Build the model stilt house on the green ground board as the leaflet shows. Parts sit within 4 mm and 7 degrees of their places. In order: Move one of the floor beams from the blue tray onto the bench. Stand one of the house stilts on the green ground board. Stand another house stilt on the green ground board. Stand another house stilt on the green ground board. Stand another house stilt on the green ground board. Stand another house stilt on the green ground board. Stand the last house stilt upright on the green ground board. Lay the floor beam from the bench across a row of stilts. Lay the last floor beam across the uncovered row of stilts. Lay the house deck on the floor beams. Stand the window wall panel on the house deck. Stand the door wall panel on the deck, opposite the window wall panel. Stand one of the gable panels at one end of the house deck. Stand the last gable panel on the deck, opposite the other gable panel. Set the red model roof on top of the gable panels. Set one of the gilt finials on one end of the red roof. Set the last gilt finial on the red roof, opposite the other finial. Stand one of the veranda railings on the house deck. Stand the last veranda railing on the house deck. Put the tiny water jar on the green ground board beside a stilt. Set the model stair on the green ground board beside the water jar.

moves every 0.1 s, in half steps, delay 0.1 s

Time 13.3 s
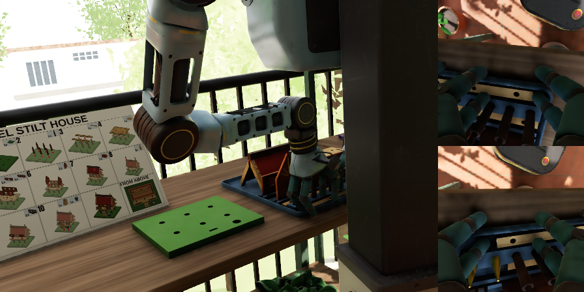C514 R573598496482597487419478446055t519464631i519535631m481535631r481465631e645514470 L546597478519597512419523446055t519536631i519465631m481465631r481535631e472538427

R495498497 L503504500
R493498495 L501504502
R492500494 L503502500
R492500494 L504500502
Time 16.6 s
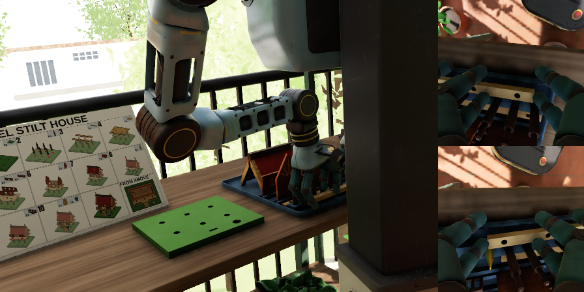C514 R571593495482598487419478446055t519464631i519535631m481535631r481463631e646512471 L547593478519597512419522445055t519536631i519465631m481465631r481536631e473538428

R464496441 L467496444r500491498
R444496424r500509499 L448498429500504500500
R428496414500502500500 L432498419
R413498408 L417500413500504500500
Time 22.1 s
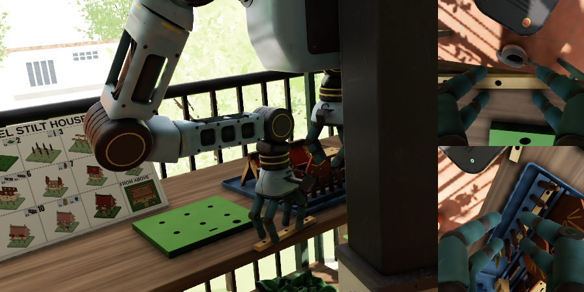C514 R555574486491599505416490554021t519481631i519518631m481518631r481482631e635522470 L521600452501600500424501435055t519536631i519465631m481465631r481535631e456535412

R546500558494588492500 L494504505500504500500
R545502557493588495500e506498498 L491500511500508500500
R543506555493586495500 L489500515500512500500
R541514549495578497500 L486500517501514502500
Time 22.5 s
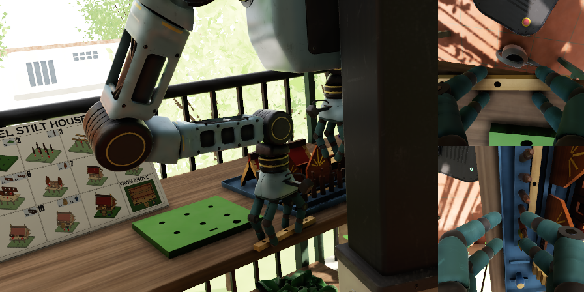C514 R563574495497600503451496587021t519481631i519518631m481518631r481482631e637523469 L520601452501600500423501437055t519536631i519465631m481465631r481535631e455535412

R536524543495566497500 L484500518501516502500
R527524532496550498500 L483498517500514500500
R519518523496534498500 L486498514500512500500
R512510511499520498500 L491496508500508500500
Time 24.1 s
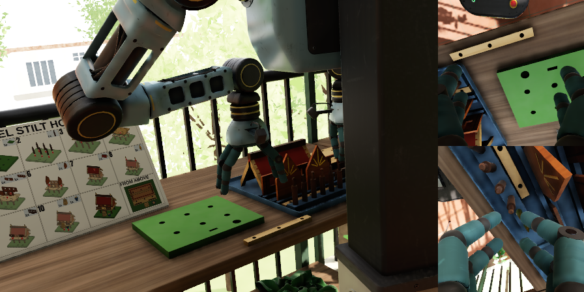C514 R570579504500600500496500600021t519481631i519519631m481519631r481482631e637524468 L506573462500600504402501479112t519565631i519435631m481435631r481565631e442521419

L391358554513610500500
L390370555513610497500
L391386557512612495500
L390418558512610493500
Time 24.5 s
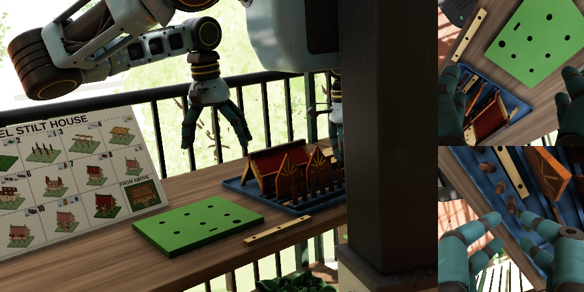C514 R570579504500600500496500600021t519481631i519519631m481519631r481482631e637524468 L490551471505599510407501537112t519566631i519434631m481434631r481566631e430503415

L392448558511608491500
L401474554511598491500
L415488548509586492500
L434494534506566495500
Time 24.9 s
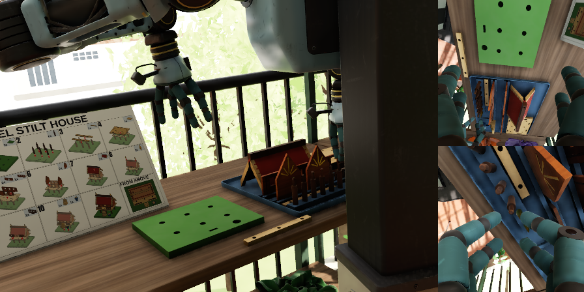C514 R570579504500600500496500600021t519481631i519519631m481519631r481482631e637524468 L473541480515598509442502582112t519566631i519434631m481434631r481566631e426493410

L457496523505546496500
R502500499 L476498512504528499500
L488498505503514500500
hold
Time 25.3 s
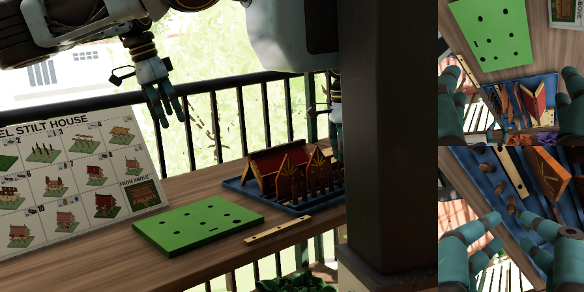C514 R570579504500600500496500600021t519481631i519519631m481519631r481482631e637524468 L465540485521598506470501595112t519566631i519434631m481434631r481566631e426493410

hold
hold
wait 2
R503498497 L503500497 B500500501
R506498498 B500500502
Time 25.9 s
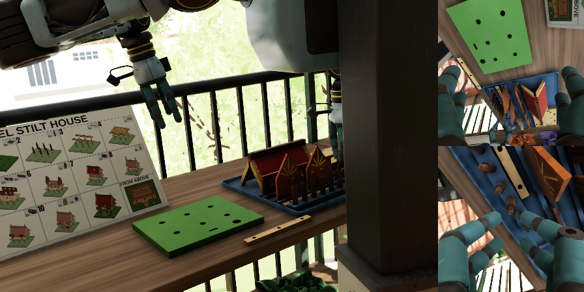C514 R570579504500600500496500600021t519481631i519519631m481519631r481482631e637524468 L464540485521598506472500596112t519566631i519434631m481434631r481566631e426493410

R509500498500502500500 B500500504
R513500497 B500500506
R515500496500504500500 B500500507
R519498495500506500500 B500500509
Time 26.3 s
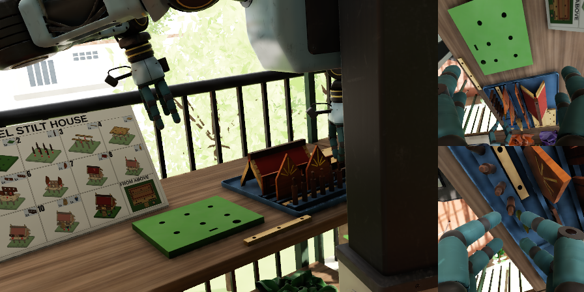C514 R569579504500600500495500600021t519481631i519519631m481519631r481482631e637524468 L463541484520598506471500596112t519566631i519434631m481434631r481566631e426493409

R523500494 B501500510
R526500494500506500500 B501501512
R529500494500508500500 L502498499 B501501513
R530498493500508500500 B500501515
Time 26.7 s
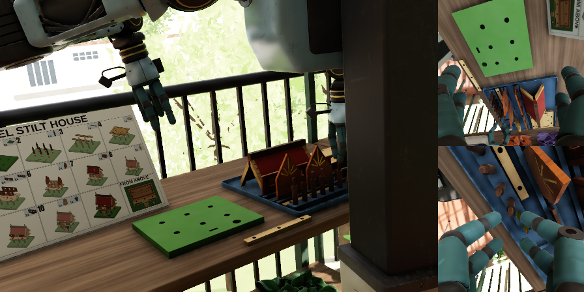C514 R569579504500600500495500600021t519481631i519519631m481519631r481482631e637523470 L460541481520598507468500595112t519566631i519434631m481434631r481566631e425493405

R535498492500508500500 B500500516
R539500491500508500500 B500500518
R542500491500510500500 B501501519
R543500493500512500500 B501501519
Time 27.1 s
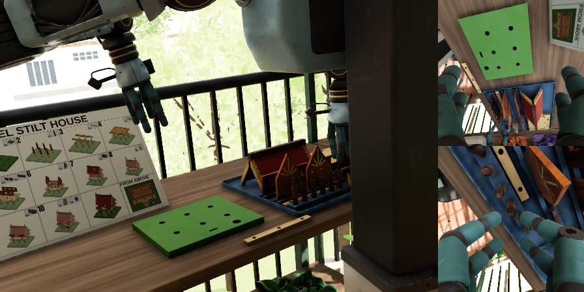C514 R569579504500600500494500600021t519481631i519519631m481519631r481482631e638522472 L455540476520598508463500593112t519566631i519434631m481434631r481566631e425493399

R542500491500512500500 B501501520
R546500490500512500500 B501501521
R549498487500512500500 B501501523
R551498489500512500500 B501501523
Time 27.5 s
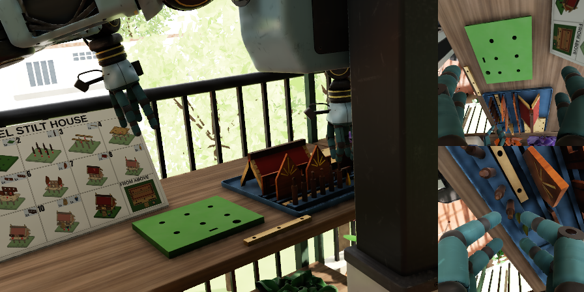C514 R568579505500600500495500600021t519481631i519519631m481519631r481482631e639519475 L450541471519598509457500590112t519566631i519434631m481434631r481566631e424493392

R552500488500512500500 B501501524
R552500491500512500500 B501501524
R554500489500512500500 B501501524
R554500489500514500500 B501501524
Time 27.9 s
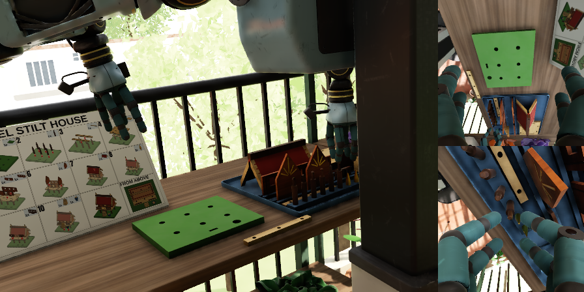C514 R568579505500600500494500600021t519481631i519519631m481519631r481482631e639515478 L445540463519598511451500587112t519566631i519434631m481434631r481566631e424493383

R555498488500514500500 B500501525
R555498488500514500500 B500500525
R555498488500514500500 B501500525
R556500489500514500500 B501501525
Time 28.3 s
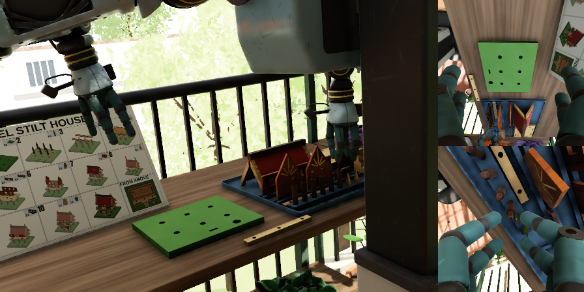C514 R568579504500600500494500600021t519481631i519519631m481519631r481482631e640509482 L440540455518598512445500583112t519566631i519434631m481434631r481566631e425493374

R555500491499512498500 B501501524
R551500489499512498500 B501501524
R551498489500512500500 B501501523
R551500489500512500500 B501501523
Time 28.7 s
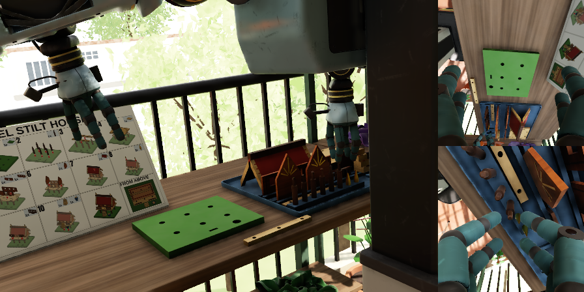C514 R568579505500600500494500600021t519481631i519519631m481519631r481482631e639501487 L435540447517598513439500579112t519566631i519434631m481434631r481566631e427493365

R551498489500512500500 B501501522
R549500490500512500500 B501501521
R545498491500512500500 B501501520
R542500491500512500500 B501501519
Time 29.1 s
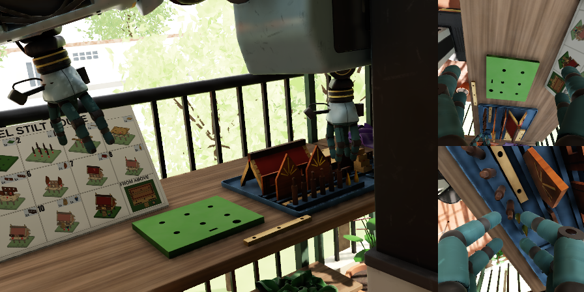C514 R568579504500600500494500600021t519481631i519519631m481519631r481482631e637492492 L432540440516598514434500575112t519566631i519434631m481434631r481566631e429493357

R542500491500510500500 B500501518
R539500491500510500500 B500500517
R538498492500508500500 B500500516
R536498493500508500500 B501500515
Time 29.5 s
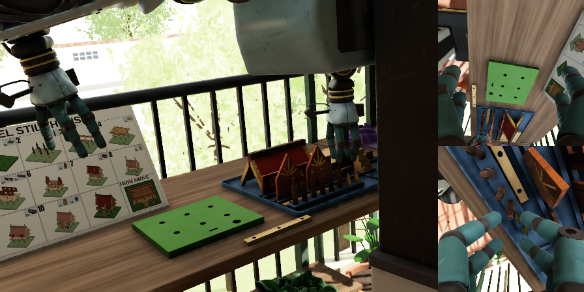C514 R568579504500600500495500600021t519481631i519519631m481519631r481482631e633484497 L429540433515598515430500571112t519566631i519434631m481434631r481566631e431493350

R530498496500508500500 B501501513
R526500494 B501501511
R523500494499506498500 B500501510
R522498495 B500500509
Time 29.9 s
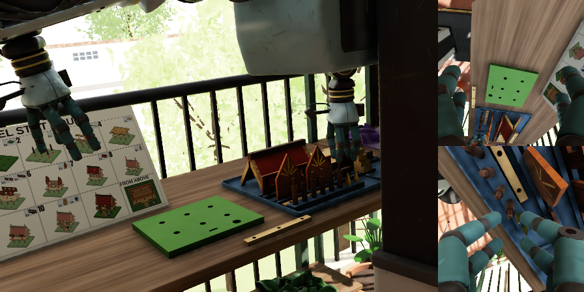C514 R568579504500600500495500600021t519481631i519519631m481519631r481482631e629477500 L427541429515598516427500569112t519566631i519434631m481434631r481566631e432493345

R519498495500504500500 B500500507
R516500497 B500500505
R512500498500502500500 B500500503
hold
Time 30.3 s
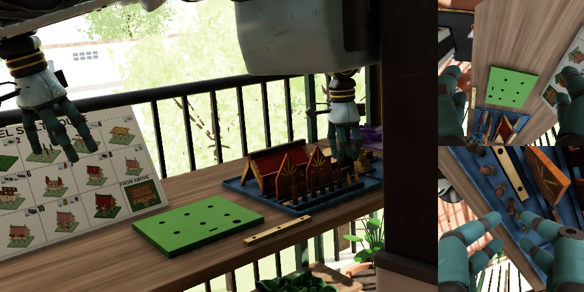C514 R569579504500600500495500600021t519481631i519519631m481519631r481482631e627474501 L427540426514598516426500567112t519566631i519434631m481434631r481566631e434493343

hold
hold
hold
R503508497500512500500
R505520496500524500500
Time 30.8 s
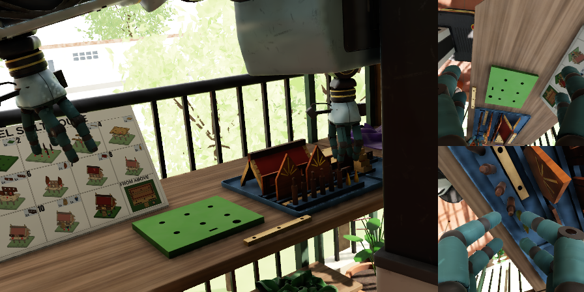C514 R569579504500600500495500600021t519481631i519519631m481519631r481482631e627473502 L427540426514598516426500567112t519566631i519434631m481434631r481566631e434493343

R506540495501524502500
R505554496
R503554497
R503544497500502500500
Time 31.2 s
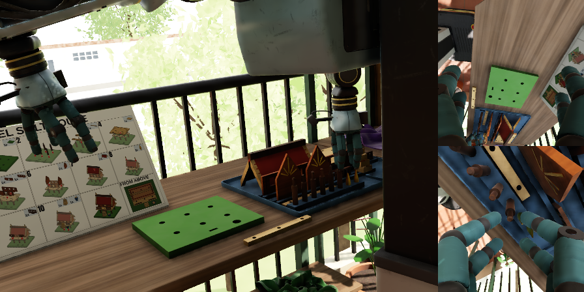C514 R570585504500600500506500600021t519481631i519519631m481519631r481482631e627478502 L427540426514598516426500567112t519566631i519434631m481434631r481566631e434493343

R500526497
hold
hold
R502502499t500505500i500495500m500495500r500505500
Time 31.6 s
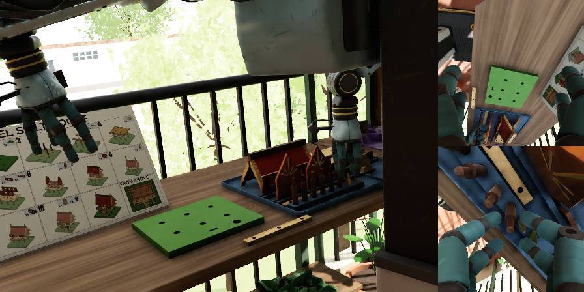C514 R570589504500600500507500600021t519481631i519519631m481519631r481482631e627483501 L427540426514598516426500567112t519566631i519434631m481434631r481566631e434493343

hold
R502500499t500505500i500495500m500495500r500505500
Rt500505500i500495500m500495500r500505500
Rt500503499i500496499m500496499r500504499
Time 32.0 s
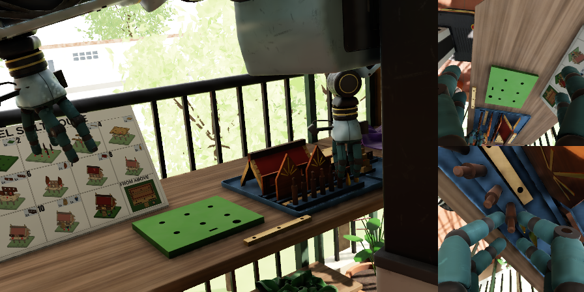C514 R570589504500600500507500600012t519486631i519514631m481514631r481486631e627483501 L427540426514598516426500567112t519566631i519434631m481434631r481566631e434493343

Rt500507497i500489496m500490496r500510496
Rt500511494i500482491m500484492r500516492
Rt500512494i500481490m500485492r500516492
Rt500512495i500480491m500487494
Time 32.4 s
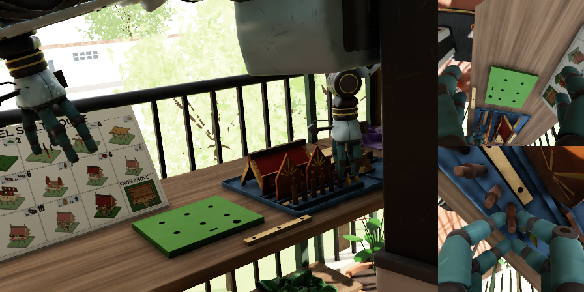C514 R570589504500600500506500600008t519489630i519512631m481506628r481494628e627483501 L427540426514598516426500567112t519566631i519434631m481434631r481566631e434493343

Ri500481491m500488494
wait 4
R499498498
hold
hold
hold
R502484499
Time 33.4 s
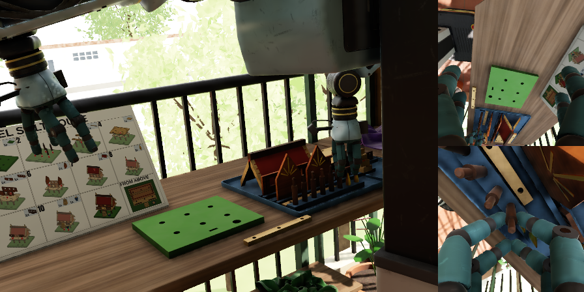C514 R570589504500600500506500600007t519489630i519512630m481506628r481494628e627483501 L427540426514598516426500567112t519566631i519434631m481434631r481566631e434493343

R502466499
R499432498
R490402498
R468380496
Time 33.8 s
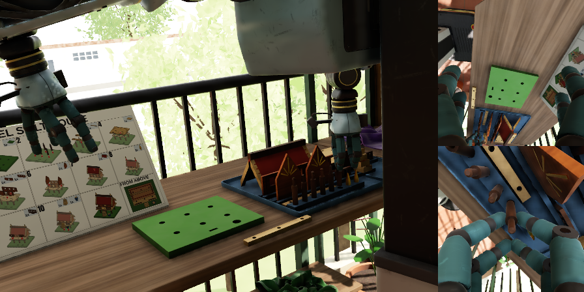C514 R569583504500600500506500600007t519489630i519512630m481506628r481494628e627479502 L427540426514598516426500567112t519566631i519434631m481434631r481566631e434493343

R440368493
R397368492
R362376488
R345404468
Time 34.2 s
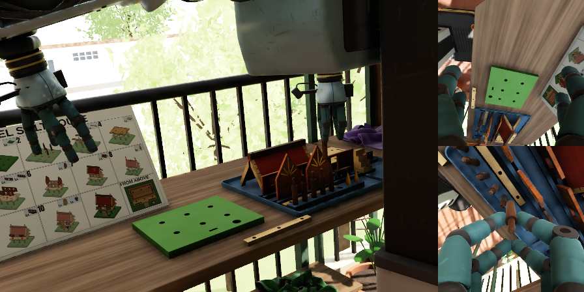C514 R559563503500600500507500600007t519489630i519512630m481506628r481494628e627471501 L427540426514598516426500567112t519566631i519434631m481434631r481566631e434493343

R340430449e379746523
R340458436e334710519
R336476434500498500500e309638527
R330488436e300570532
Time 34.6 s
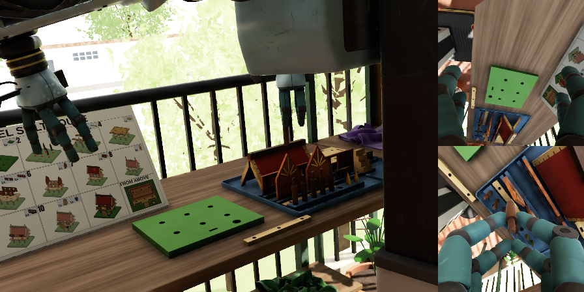C514 R534553497500600499507501600007t519489630i519512630m481506628r481494628e613505505 L427540427514598516426500567112t519566631i519434631m481434631r481566631e434493343

R328496443e301518533
R324514449e308506514
R325532453e318508488
R325560453503498503500
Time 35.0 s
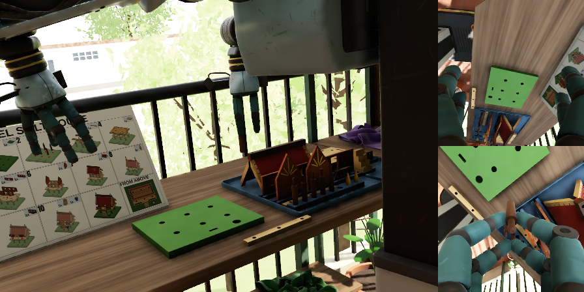C514 R507554488501600499506501600007t519489630i519512630m481506628r481494628e582514509 L427541426514598516426500567112t519566631i519434631m481434631r481566631e434493342

R325582453
R330598452
R337606454
R359606462
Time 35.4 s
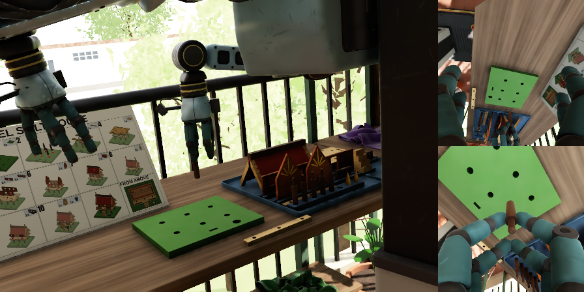C514 R479566481502600500505500600007t519489630i519512630m481506628r481494628e556517502 L427541426514598516426500567112t519566631i519434631m481434631r481566631e434493342

R385602468
R422584479
R454562489
R481538495
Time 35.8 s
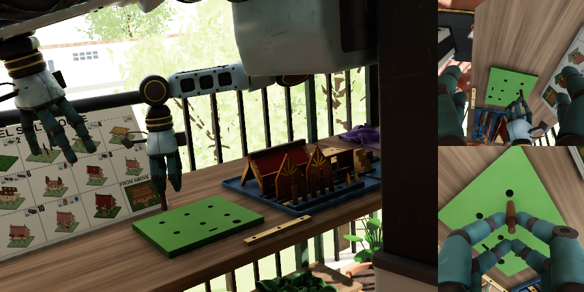C514 R461581477502600500505500600007t519489630i519512630m481506628r481494628e537517487 L426541426514598516426500567112t519566631i519434631m481434631r481566631e434493342

R494522499
hold
hold
hold
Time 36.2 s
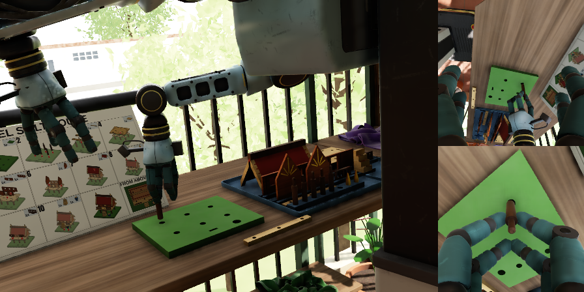C514 R459585476500600500505500600007t519489630i519512630m481506628r481494628e535517484 L427540426514598516426500567112t519566631i519434631m481434631r481566631e434493342

hold
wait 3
R506498501
hold
hold
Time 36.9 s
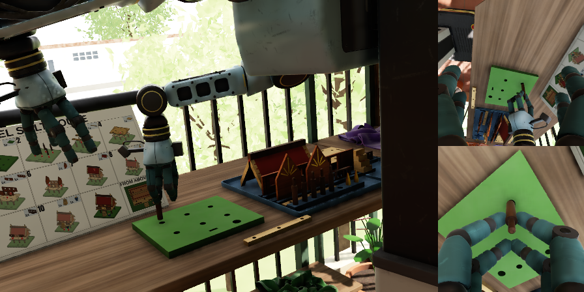C514 R459585476500600500505500600007t519489630i519512630m481506628r481494628e535517484 L427541426514598516426500567112t519566631i519434631m481434631r481566631e434493342

hold
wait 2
R504500499502500499500
R504502499503500497500
R504506499
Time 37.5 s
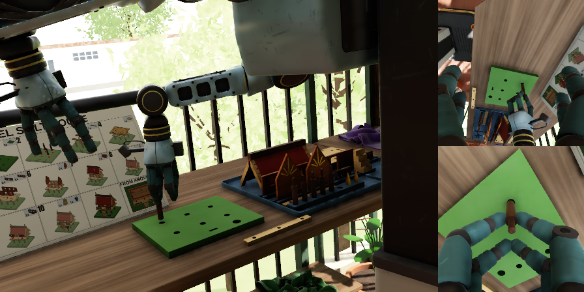C514 R460585476500600500505500600007t519489630i519512630m481506628r481494628e535517484 L427541426514598516426500567112t519566631i519434631m481434631r481566631e434493342

R504508499
R503510500
R503512500
R503512500
